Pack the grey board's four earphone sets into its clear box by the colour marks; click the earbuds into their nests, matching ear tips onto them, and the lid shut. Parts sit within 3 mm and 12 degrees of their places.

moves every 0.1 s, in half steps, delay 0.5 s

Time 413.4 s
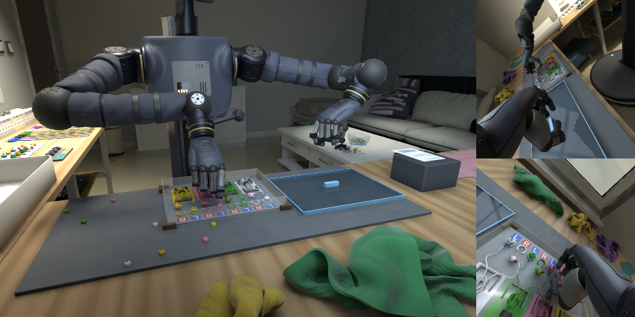C517 R485571400500600500530500405011t518529607i517566608m506544574r490541566l479539560e398520408 L560553442500600500594500533011t517472607i517435608m507456574r490460566l479461559e591511524

R499508504
R499494504
R499476501i499501503
R500458500
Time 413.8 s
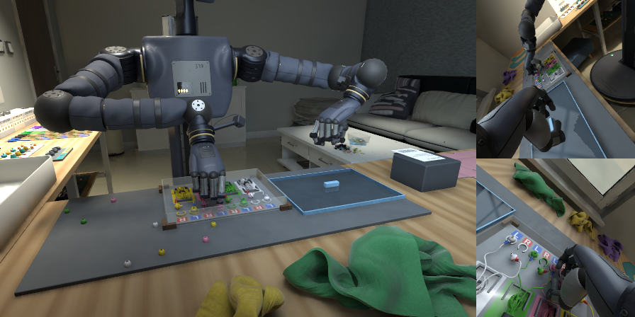C517 R485573400501600499530499405011t518529607i518565606m506544574r490541566l479539560e398521409 L560553442500600500594500533011t517472607i517435608m507456574r490460566l479461559e591511524

R500448500i500500499
R500452500i500499498
R500460500e503474494
R500478500
R500492500
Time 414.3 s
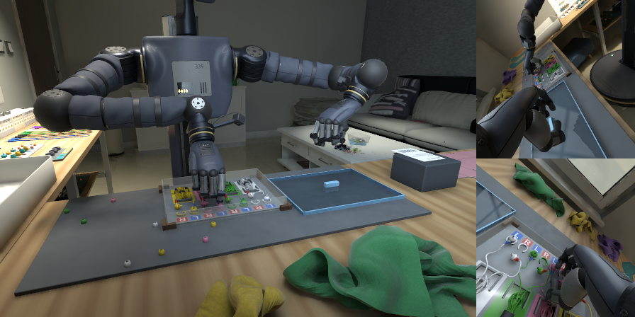C517 R485571400500600499530499405011t518529607i518566609m506544574r490541566l479539560e398520408 L560553442500600500594500533011t517472607i517435608m507456574r490460566l479461559e591511524

hold
hold
Rt500499501i500501502
Rt500493509i498509511
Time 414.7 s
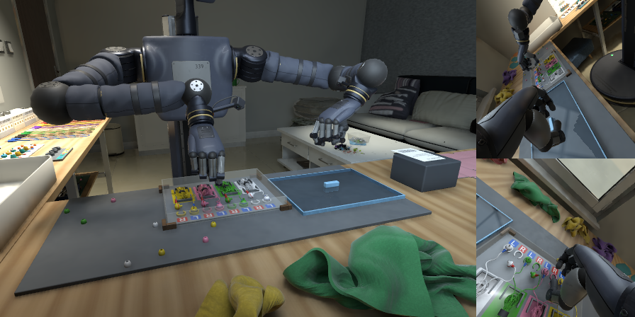C517 R485561400500600499530499405011t518529607i517566608m506544574r490541566l479539560e398515407 L560553442500600500594500533011t517472607i517435608m507456574r490460566l479461559e591511524

Rt501480517i497524517
Rt501470516i498532513
Rt499470508i500526505
Rt498480500i501514499
Rt497489498i501506499
Ri500503499
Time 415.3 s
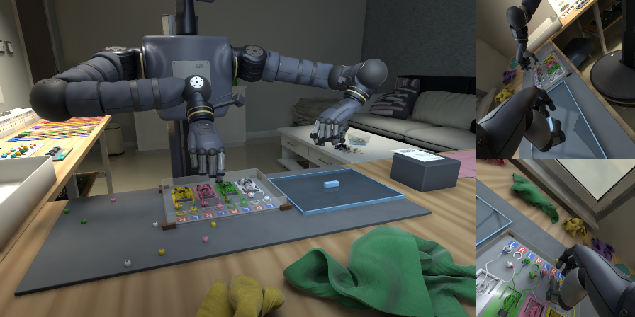C517 R485560400500600500530500405014t518527609i517568612m506544574r490541566l479539560e398514407 L560553442500600500594500533011t517472607i517435608m507456574r490460566l479461559e591511524

hold
Rt500502501i500498501
R496500496500490500500t500511501i500486501
R487500491500474500500t500511501i500483501
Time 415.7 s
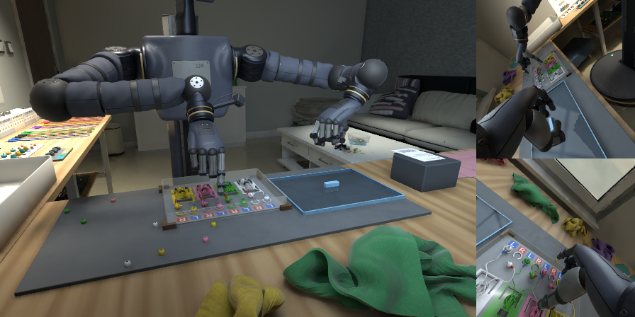C517 R485560400500600500530500405065t517493625i515602625m506544574r490541566l479539560e398514407 L560553442500600500594500533011t517472607i517435608m507456574r490460566l479461559e591511524

R477500484500454503500t500513500i500487500
R468500476500434503500t500508500i500488500
R463502472499424501500i500487500e410478515
R461500469497422500500t500504498i500487500e416472518
R466500474497434500500t500511500i500488500
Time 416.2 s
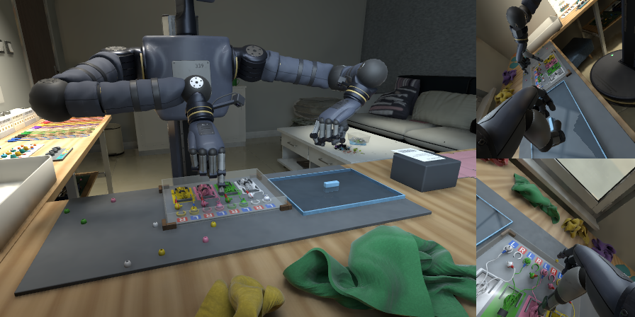C517 R485560400500600500533500406067t515491624i515601625m506544574r490541566l479539560e397514407 L561553442500600500594500533011t517472607i517435608m507456574r490460566l479461559e591511524

R477498481499452499500t500513500i500489500
R487500491500472500500t500512500i500493500
R496500496500488500500t500510500i500495500
Rt500510500i500497500
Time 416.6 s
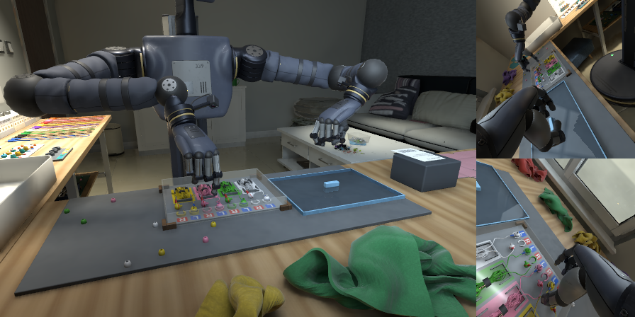C517 R479561395498600499570501429044t515504625i515581625m506544575r490541566l479539560e381511409 L560553442500600500594500533011t517472607i517435608m507456574r490460566l479461559e591511524

Rt500510500
Rt500509498i501488497m500500499r500500499l500500499
Rt500502500i500499500m501500500l501500500
Rt501507498i501492498m500500499l500500499
